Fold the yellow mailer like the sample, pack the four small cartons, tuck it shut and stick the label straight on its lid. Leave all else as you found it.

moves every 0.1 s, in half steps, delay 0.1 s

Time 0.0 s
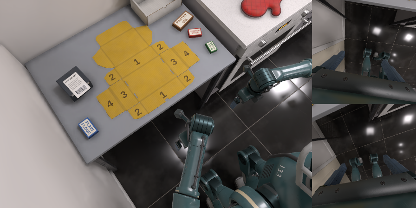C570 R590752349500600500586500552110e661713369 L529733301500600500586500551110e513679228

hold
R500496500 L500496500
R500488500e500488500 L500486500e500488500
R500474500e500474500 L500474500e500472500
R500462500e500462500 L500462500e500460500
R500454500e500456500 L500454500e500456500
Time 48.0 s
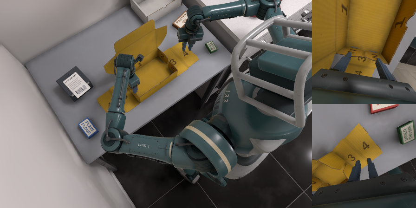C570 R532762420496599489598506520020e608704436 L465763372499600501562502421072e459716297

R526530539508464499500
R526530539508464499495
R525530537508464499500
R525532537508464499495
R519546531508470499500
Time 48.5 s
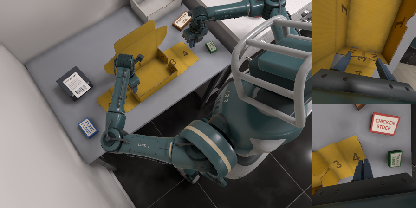C570 R540770430499600496586503552000e614704436 L465763372499600501562502421072e459716297

R512558521506480499500
R505554511503490500500
R498540503501496498500
R496522502
hold
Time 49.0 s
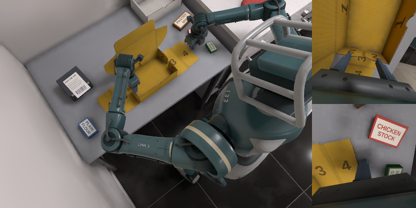C570 R543781433500600500578500563000e616708435 L465763372499600501562502421072e459716297

hold
R491504499
R485504494
R481504489
R481502489
hold
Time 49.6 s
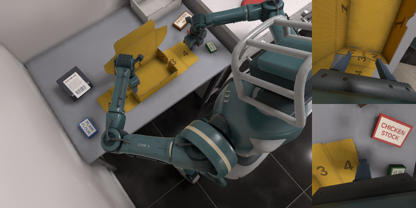C570 R541781432500600500578500563000e614709435 L465763372499600501562502421072e459716297

hold
R488496496
R488488496
R486474492
R483462490
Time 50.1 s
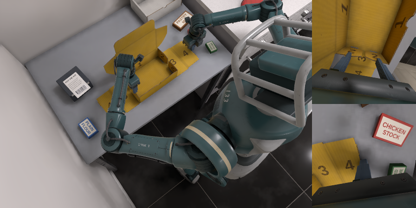C570 R541780432501600501578498563000e613708435 L465763372499600501562502421072e459716297

R476454485
R470450481
R465454477
R466464478e480482503
R486480495498500503500
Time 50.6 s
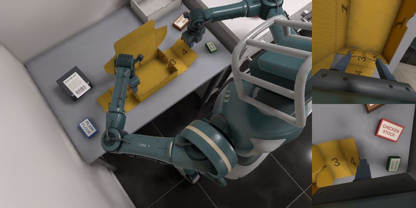C570 R537768429501600501578498563000e610704436 L465763372499600501562502421072e459716297

R510498514
R529526528
R535554533
R525572523
R507574510
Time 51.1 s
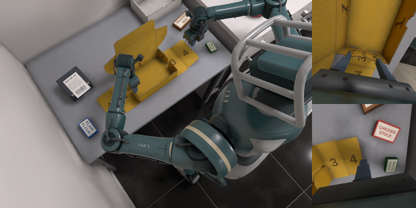C570 R541771432500600500578500563000e615704436 L465763372499600501562502421072e459716297

R491550499
R481516492
R481484489
R486462492
R481446489495500504500
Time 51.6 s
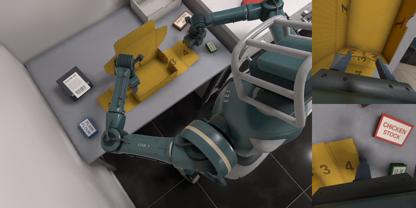C570 R540779431500600500578500562000e613707435 L465763372499600501562502421072e459716297

R476438485491500509500
R470434481491500513500
R466436478487500515500
R459440475483500520500
R452448471482500522510
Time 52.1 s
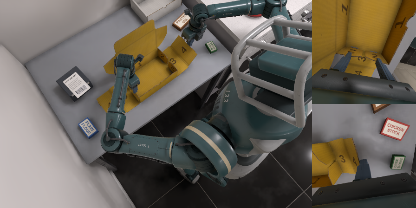C570 R535762426491599493578512562000e614703436 L465763372499600501562502421072e459716297

R447458464484500518509
R444468462489500512526
R448476465
R455482470499500502535
R460490474
